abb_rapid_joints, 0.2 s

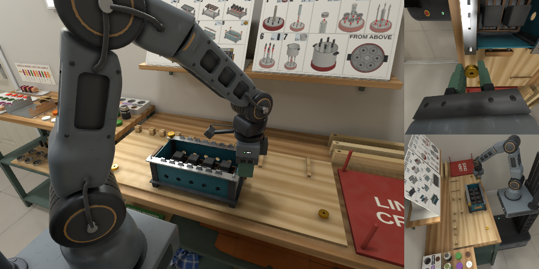R joints 38 11 121 0 47 -139, 350 -230 170, 1 -1 -100, 98 18 1, 27. Torso joints 534. Base. Camera -120 -298 560, 79 32 -52, 36 -93 -3
MoveAbsJ [38.4,10.9,121.4,0.0,47.1,-139.0], vmax, fine, tool0;
g_MoveTo 27.0;
Set_torso [533.6];
Set_base [0.0,0.0,0.0];

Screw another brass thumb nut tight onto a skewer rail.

MoveAbsJ [35.7,8.1,123.8,0.3,47.8,-141.0], vmax, fine, tool0;
g_MoveTo 16.3;
